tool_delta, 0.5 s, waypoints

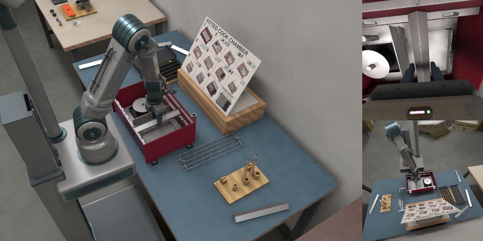R -115 1137 1051, 0 100 -1, 50 -1 -86, 41. Base. Camera 1252, 0 74 68, 100 0 0

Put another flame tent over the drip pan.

R510535407500500502511
